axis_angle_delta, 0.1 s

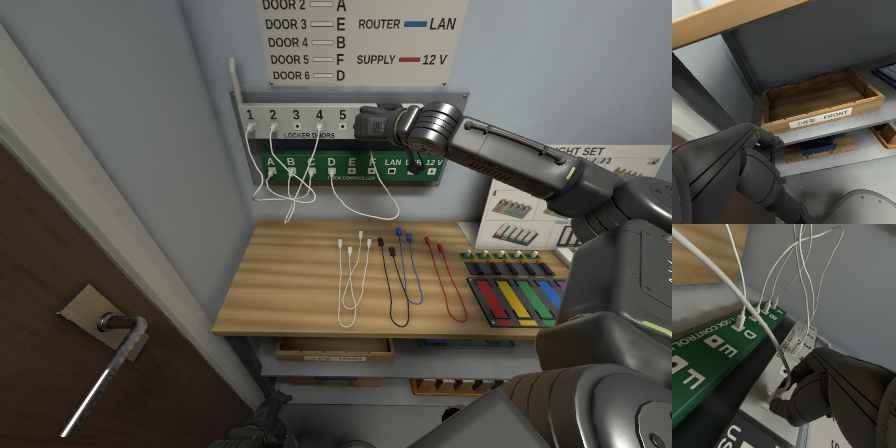R 612 -329 1153, 89 -41 -20, 42 91 0, 0, tips 13 30 104, 14 47 105, 5 38 53, -9 36 47, -18 35 43. L 262 18 662, -23 -32 -92, -97 13 20, 81, tips 13 10 103, 18 -89 104, 3 -90 105, -11 -90 102, -24 -88 86. Base. Head -24 40. Camera 122 -33 1326, 70 -31 -64, -41 -91 0

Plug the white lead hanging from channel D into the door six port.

right position: 1.0 -0.6 -0.3; rotation: 0.02 0.46 -0.89 0.4; gripper: 0.0; thumb: 0.3 3.0 -1.5; index: 0.6 -3.1 -1.8; middle: 0.0 0.0 0.0; ring: 0.0 -0.1 0.0; little: 0.0 0.0 0.0
left position: 0.1 -0.1 -0.1; rotation: 0.45 0.89 0.02 0.2
base: 0.0 0.0 0.0
head: 0.1 0.0
